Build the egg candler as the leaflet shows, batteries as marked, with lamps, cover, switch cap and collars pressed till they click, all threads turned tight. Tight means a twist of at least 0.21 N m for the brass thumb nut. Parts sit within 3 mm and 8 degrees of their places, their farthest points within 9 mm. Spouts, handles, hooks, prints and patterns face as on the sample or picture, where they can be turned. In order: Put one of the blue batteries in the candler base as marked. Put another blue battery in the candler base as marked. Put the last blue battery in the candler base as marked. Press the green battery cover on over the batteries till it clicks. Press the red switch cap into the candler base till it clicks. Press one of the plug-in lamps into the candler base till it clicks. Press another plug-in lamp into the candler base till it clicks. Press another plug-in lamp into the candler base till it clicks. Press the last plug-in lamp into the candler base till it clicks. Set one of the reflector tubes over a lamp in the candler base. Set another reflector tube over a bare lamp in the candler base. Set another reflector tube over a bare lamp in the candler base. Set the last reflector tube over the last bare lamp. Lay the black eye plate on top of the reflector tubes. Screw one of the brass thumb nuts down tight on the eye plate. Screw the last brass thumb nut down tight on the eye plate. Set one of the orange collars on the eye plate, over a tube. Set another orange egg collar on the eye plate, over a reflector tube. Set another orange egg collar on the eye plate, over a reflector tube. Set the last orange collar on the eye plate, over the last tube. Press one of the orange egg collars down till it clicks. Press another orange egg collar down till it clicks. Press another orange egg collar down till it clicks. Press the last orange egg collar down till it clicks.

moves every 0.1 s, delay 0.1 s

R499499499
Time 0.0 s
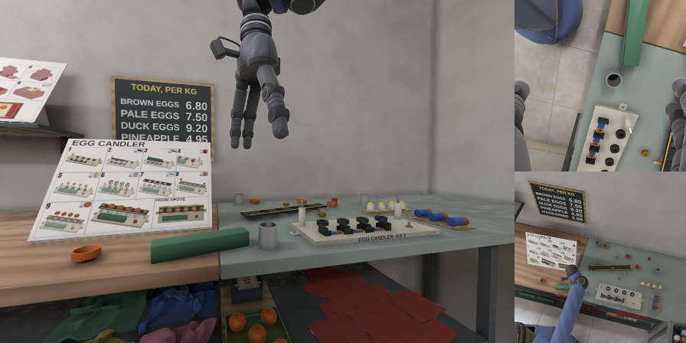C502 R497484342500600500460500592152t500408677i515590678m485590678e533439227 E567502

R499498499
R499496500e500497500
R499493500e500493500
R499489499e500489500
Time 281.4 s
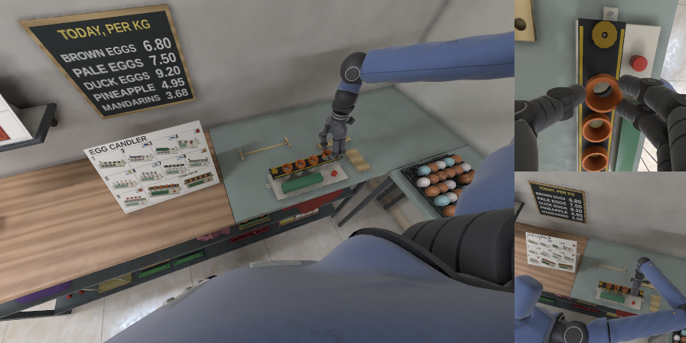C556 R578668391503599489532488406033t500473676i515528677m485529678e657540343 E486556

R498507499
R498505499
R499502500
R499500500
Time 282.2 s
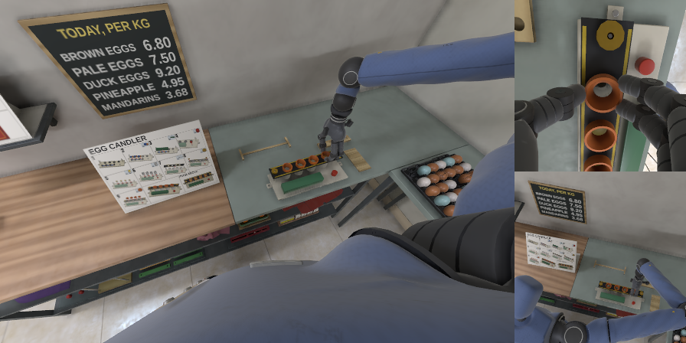C556 R578672392503600490532490406033t500473676i515528677m485529678e656540344 E486556

R500500495507500503500
hold
R499499499
hold
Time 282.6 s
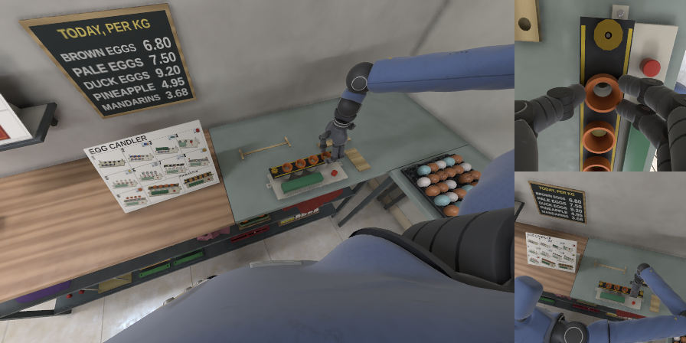C556 R578672391499600500532500405033t500473676i515528677m485529678e661542338 E486556

Rt500511497i500492498m500491498
Rt500504499i500497499m500497499
R499498498t500499500i500501500m500501500
Rt500498500i500502500m500502500
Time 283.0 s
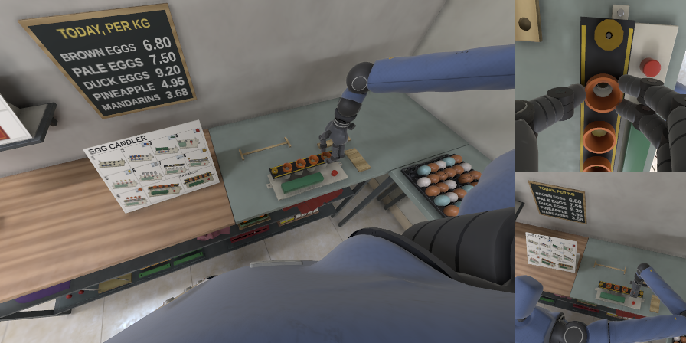C556 R578672391499600499532500405034t500472676i515529678m485529678e661542338 E486556

Rt500497500i500503500m500503500
Rt500496500i500504500m500504500
hold
Rt500496500m500502500
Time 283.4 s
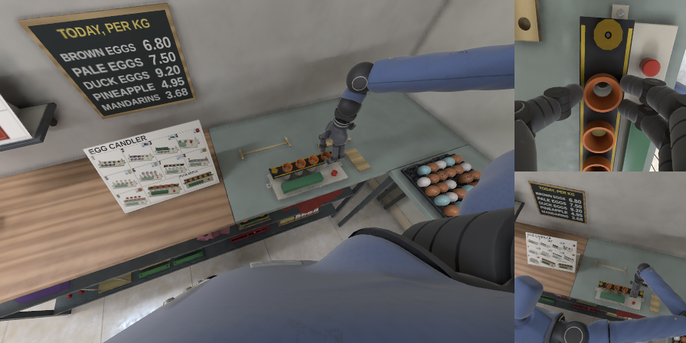C556 R578672391499600499532500405040t500469676i515532678m485532678e661542338 E486556

hold
Rt500498500
hold
R499497499t500499500
R499496499
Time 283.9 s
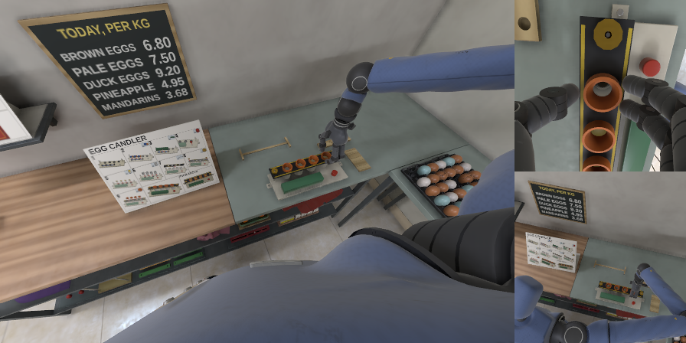C556 R578672391499600499532500405046t500465676i515534678m485534678e661542338 E486556

R499492499
R500487499
R500485498501500500500
R500486498
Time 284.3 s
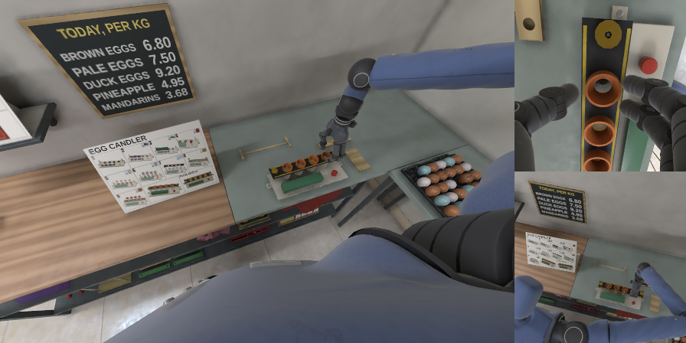C556 R578668391499600500532500405047t500465676i515534678m485534678e663541336 E486556

R500491499
hold
hold
Rt500504500i500497500m500496500
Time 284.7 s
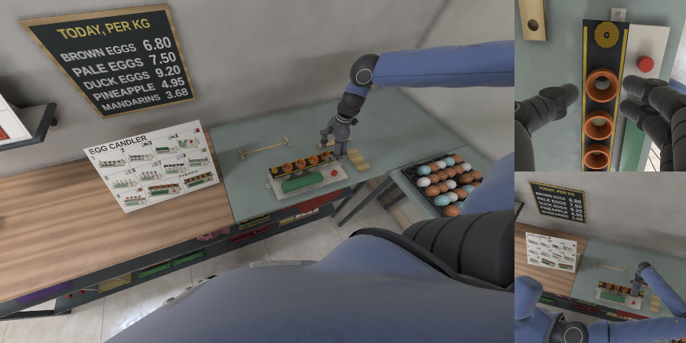C556 R578666391499600500532500405047t500465676i515534678m485534678e663541336 E486556

Rt500511500i500489500m500488500
Rt500511500
Rt500511500i500489500m500489500
Rt500508498i500494499m500494498
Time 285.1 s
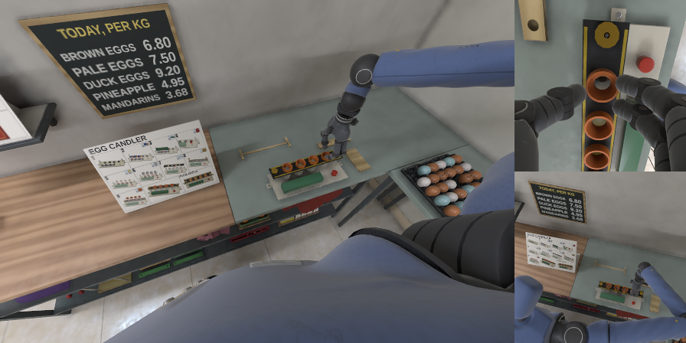C556 R578666391499600500532500405025t500476676i515523678m485523678e663541336 E486556

Rt500502500i500498500m500497500
Rt500506498i500495499m500494499
Rt500517493i500486495m500486495
Rt500503500i500498500m500498500
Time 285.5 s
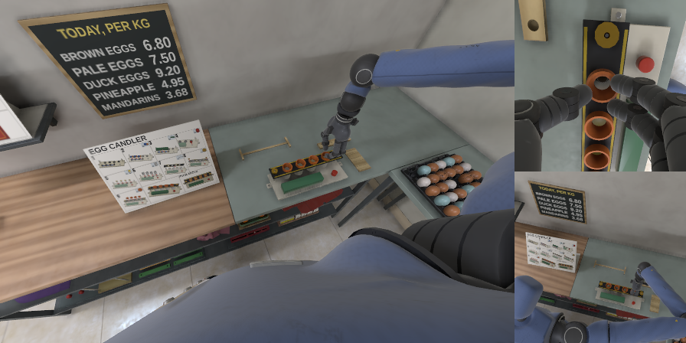C556 R578666391499600500532500405009t500484674i515517676m485515676e663541336 E486556

Rt500495503i500503502m500504502
hold
R499499499
hold
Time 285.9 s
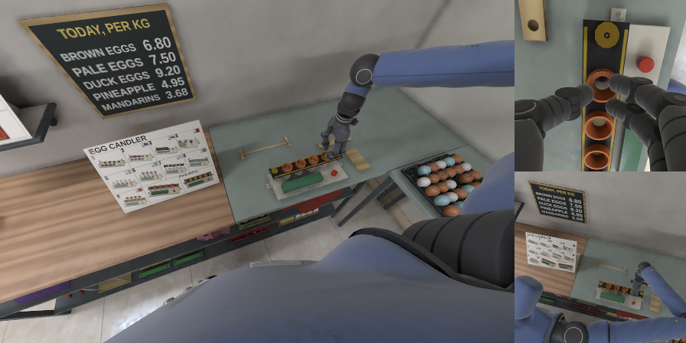C556 R578666391499600500532500405017t500480677i515519678m485519678e663541336 E486556

R499499498t500499500m500501500
R499500498
hold
hold
R499499499
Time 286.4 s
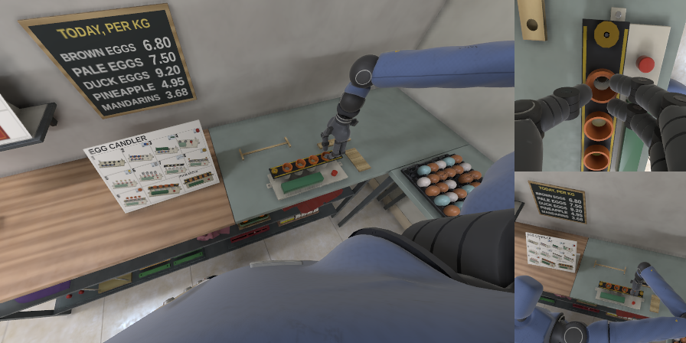C556 R578667391499600500532500405018t500479677i515519678m485519678e663541336 E486556

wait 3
R500501499
R500504499
R499508499
R499510499
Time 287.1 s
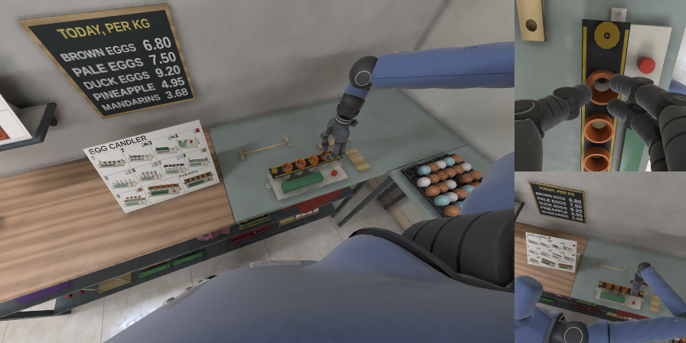C556 R578668391499600500532500405018t500479677i515519678m485519678e663541336 E486556

R499512499
R499515499e498502503
Re498504502
R499512500501500500500t500502499i500503502m500503502
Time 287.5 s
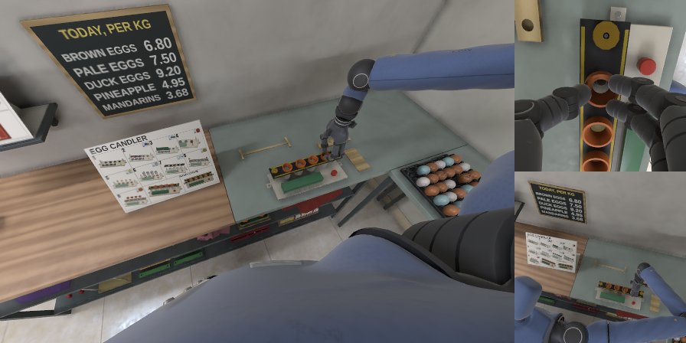C556 R579670392500600499532500405017t500478677i515518676m485518676e662542339 E486556

R499501499t500508497i500498500m500498500
R497490498t500515494i500493498m500493498
R484486493t500519492i500487496m500487496
R469486487t500494502i500503502m500503502
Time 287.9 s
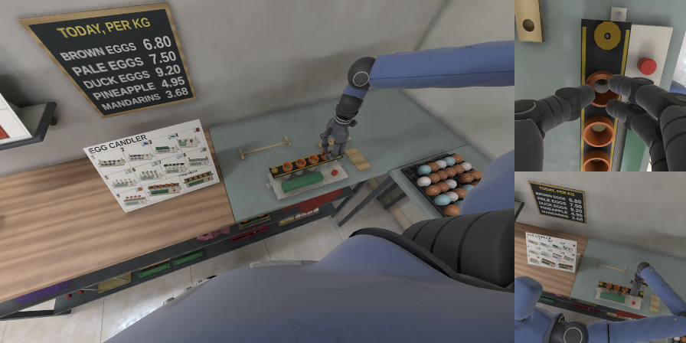C556 R578667391500600500532500405004t500488673i515515675m485515675e661540338 E486556

R461493485e482495521
R463500487e481496522
R477505491t500494502
R492507496t500498501
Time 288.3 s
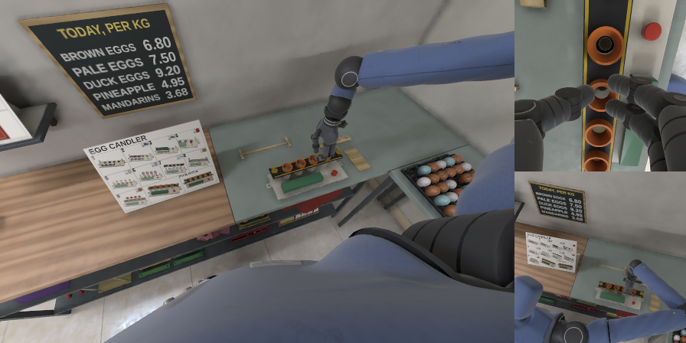C556 R563667386500600500533500405016t500480676i515519678m485519678e654539347 E486556

R500508499
R501510499
R500511499
R499514499
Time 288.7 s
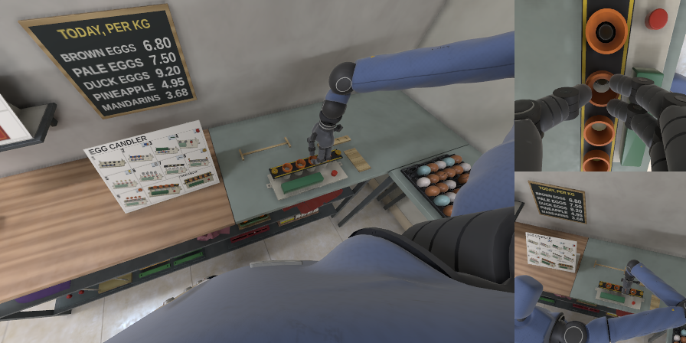C556 R562670386500600500532500405017t500479677i515518677m485518677e653541348 E486556

R499514500i500502502m500502502
R499512500t500504499i500501501m500500501
R499501500t500511496i500495499m500495499
R497490499t500518493i500490497m500489497
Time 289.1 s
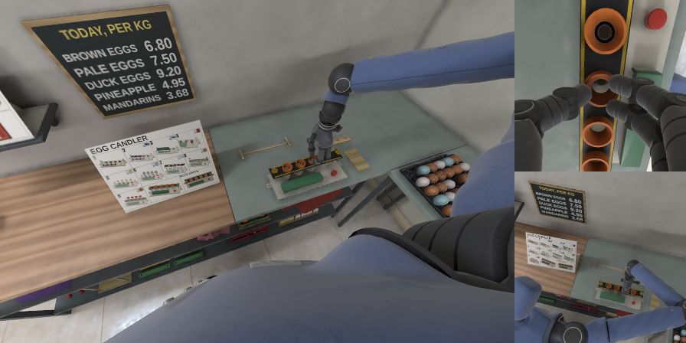C556 R563670387500600499533499405016t500480676i515518676m485518676e653541349 E486556

R484486494t500517492i500488496m500488496e497493503
R470486487t500491503i500505503m500505503e485493514
R462493484t500485506e476497522
R464501486e476500522
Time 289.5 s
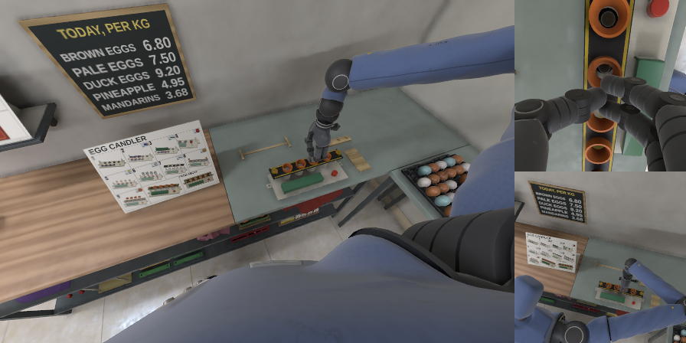C556 R554666383500600500532500405001t500489673i515513676m485513676e647538353 E486556

R478505491
R492507496
R500509498m500501500
R501510499
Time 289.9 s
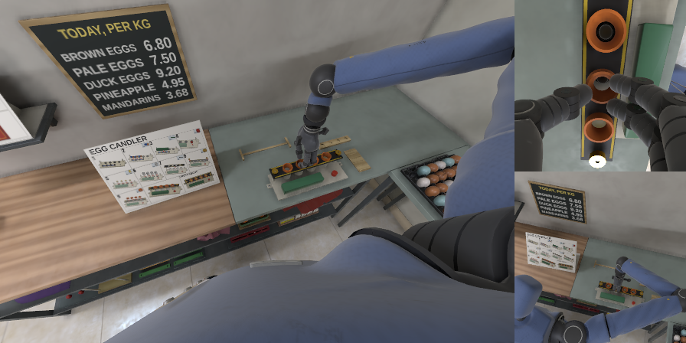C556 R547669380500600500532500405017t500479676i515519678m485519678e643540357 E486556

R499512499
R499515500
hold
R499512501t500501500i500503502m500503502
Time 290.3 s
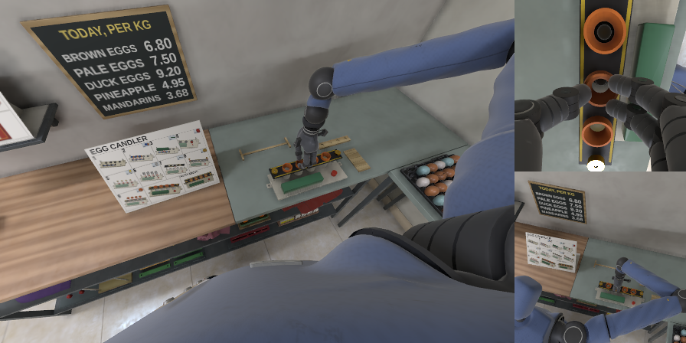C556 R547670381500600500533500405017t500479676i515518676m485518676e642541359 E486556

R499501500t500508497i500498500m500498500
R497490499t500514494i500492498m500492498
R485486494t500518492i500488496m500488496
R470486487t500494503i500503502m500503502e482493514
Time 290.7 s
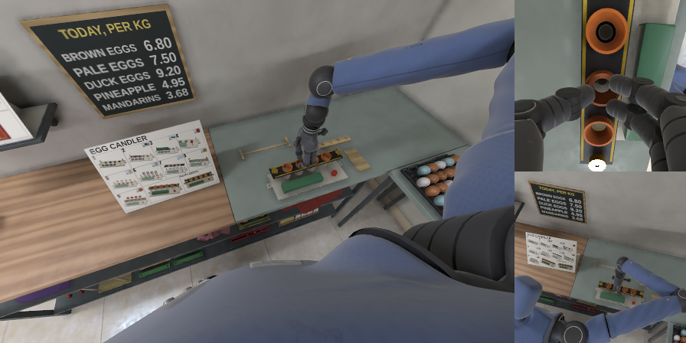C556 R546668380500600499532500405004t500488673i515515676m485514676e641539358 E486556

R462494484e470496522
R463501486e469501522
R477505492e482503513
R493506497t500498500i500501500e496505503
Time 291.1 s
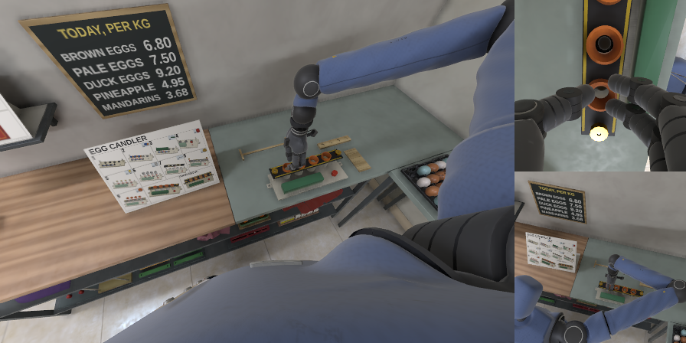C556 R532667375500600500533500405016t500480677i515519678m485519678e630538367 E486556

R501509499
R501511498
R499512499
R498514500i500501501
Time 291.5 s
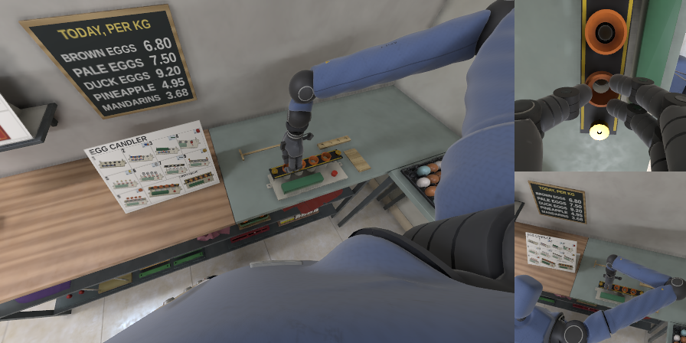C556 R531670375500600500532500405017t500479677i515519677m485518677e629540368 E486556

R498514500m500502502
R498512500t500505498i500500501m500500501
R498501500t500512496i500495499m500495499
R498490500t500519492i500489497m500489497
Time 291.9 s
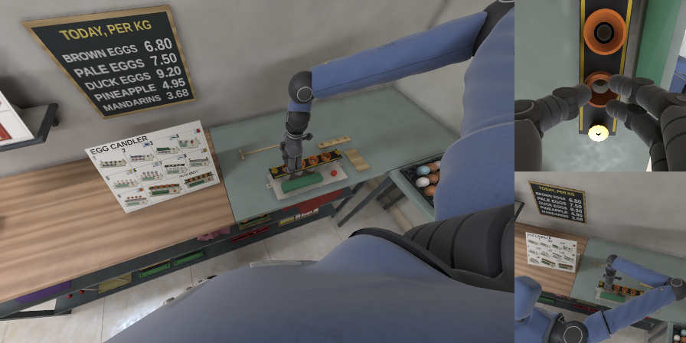C556 R532670375500600499533499405016t500480676i515518676m485518676e629541368 E486556

R499488499t500519492i500487496m500487496
Rt500491503i500505503m500506503
hold
hold
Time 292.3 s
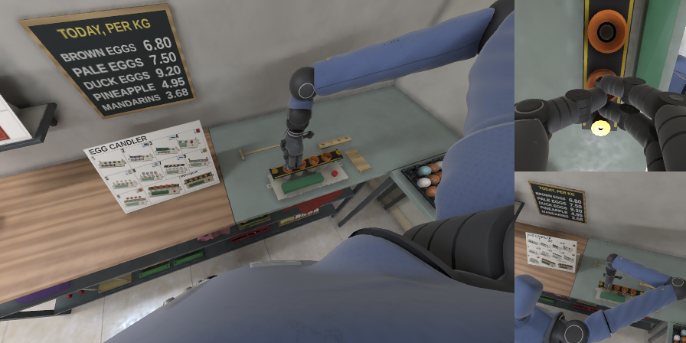C556 R531667374499600500533500405000t500490673i515512676m485512676e630539366 E486556

R499499500t500494502
hold
R499500500
R499500500
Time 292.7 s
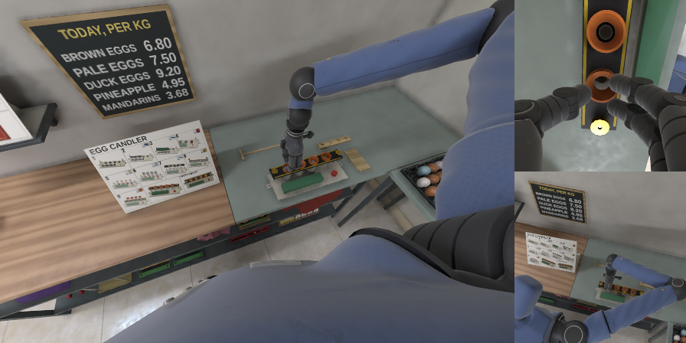C556 R531668375499600500532500405018t500479676i515519678m485519678e630539367 E486556

hold
hold
hold
R500491499t500492500i500509500m500508500
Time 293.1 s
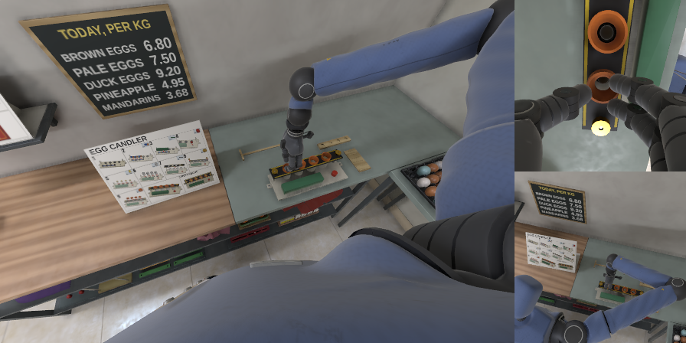C556 R531668375499600500532500405018t500479676i515519678m485519678e630539367 E486556

R500481499t500483500i500517500m500517500e503489496
R499469500t500480500i500520500m500520500e506482494
R499461502e508479492
R500458509e506480492
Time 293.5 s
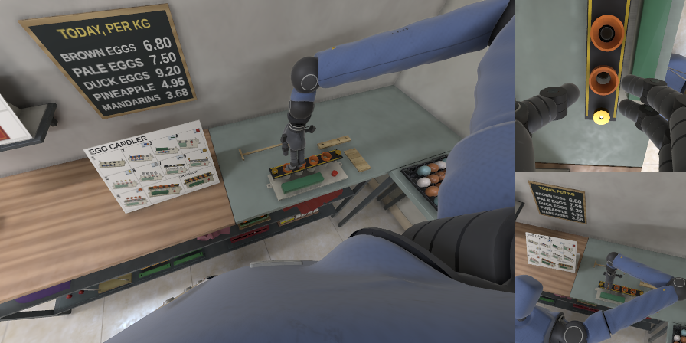C556 R531656375499600500532501405055t500460677i515537678m485538678e632532364 E486556

R500458516e504478493
R500462522e499469494
R500467524e496469495
R500475520e498479496
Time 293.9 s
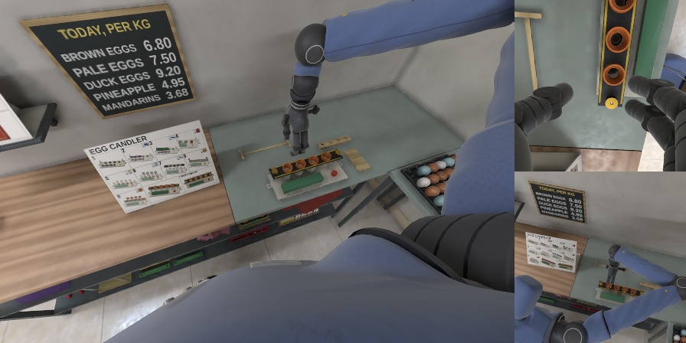C556 R532641384499600500533500405060t500458676i515540678m485541678e632520362 E486556

R500483513
R500491507
hold
hold
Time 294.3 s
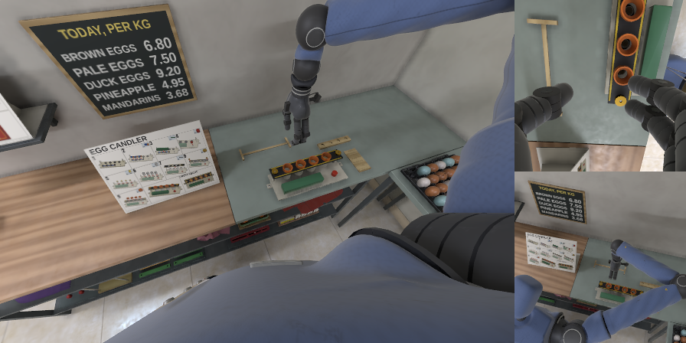C556 R532636388499600500533500405060t500458676i515540678m485541678e631517361 E486556

hold
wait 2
R499498497
hold
hold
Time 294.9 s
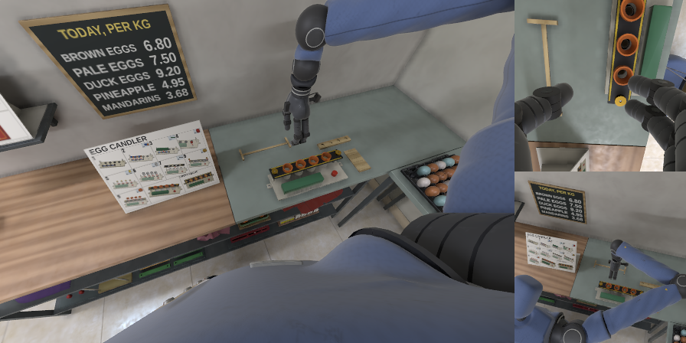C556 R532636388499600500533500405060t500458676i515540678m485541678e632517361 E486556

hold
hold
hold
hold
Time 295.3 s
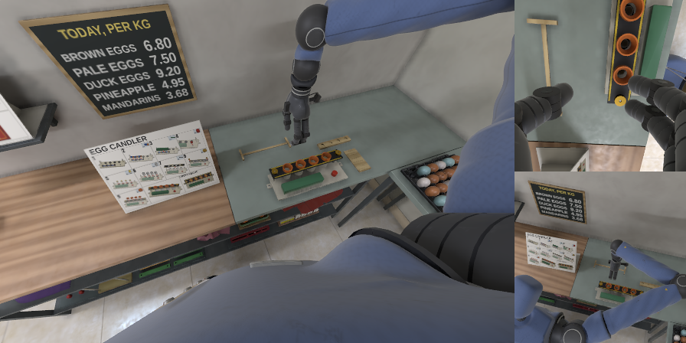C556 R532636388499600500533500405060t500458676i515540678m485541678e631517361 E486556

hold
hold
hold
hold
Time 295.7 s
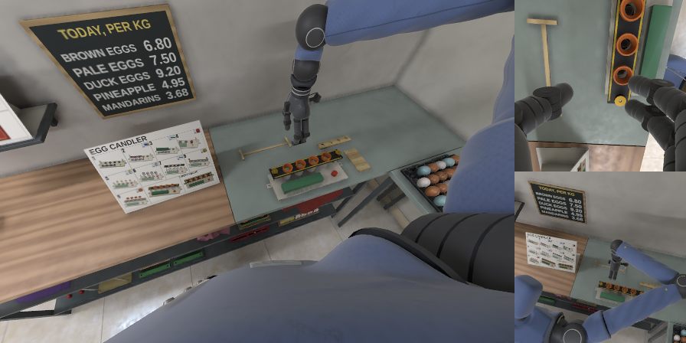C556 R532636388499600500533500405060t500458676i515540678m485541678e631517361 E486556

done
